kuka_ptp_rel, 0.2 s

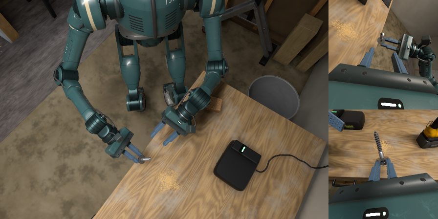R joints 27 34 -29 98 -120 50 -36, 571 -139 88, 60 60 -54, 78 -58 23, 18. L joints 36 7 -30 100 -132 74 19, 529 -44 163, 39 -72 -58, -53 -68 50, 50. Torso joints 288. Camera 739 -71 954, -38 7 -92, 17 99 1

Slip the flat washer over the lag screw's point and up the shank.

R: PTP_REL {A1 4.00, A2 -0.37, A3 -2.89, A4 -1.76, A5 -2.05, A6 2.09, A7 -3.83}
R: GRIP(0.0)
L: PTP_REL {A1 -1.95, A2 3.63, A3 2.02, A4 8.43, A5 1.87, A6 4.05, A7 3.18}
